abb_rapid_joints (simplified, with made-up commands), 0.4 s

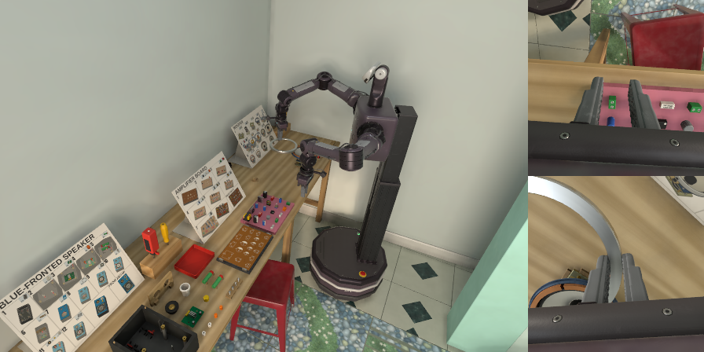R joints 109 36 -119 83 -74 17 -69, 559 -237 969, 1 0 -100, 42 -91 1, 14. L joints 119 67 -130 128 -73 1 -51, 363 280 930, 0 -1 -100, 30 95 -1, 26. Torso joints 746. Base. Camera 376 1658 1964, 12 -82 -57, -99 -16 3
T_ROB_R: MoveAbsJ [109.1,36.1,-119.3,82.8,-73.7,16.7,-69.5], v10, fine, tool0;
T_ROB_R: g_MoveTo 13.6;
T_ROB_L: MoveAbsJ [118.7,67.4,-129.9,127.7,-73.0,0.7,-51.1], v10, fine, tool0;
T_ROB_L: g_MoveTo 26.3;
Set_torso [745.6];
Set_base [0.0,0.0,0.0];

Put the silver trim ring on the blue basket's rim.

T_ROB_R: MoveAbsJ [115.4,52.2,-121.8,105.7,-74.6,11.5,-75.9], v300, fine, tool0;
T_ROB_R: g_MoveTo 0.0;
T_ROB_L: MoveAbsJ [118.7,67.3,-129.8,127.6,-73.0,0.8,-51.1], v10, fine, tool0;
Set_base [0.0,-0.2,0.0];
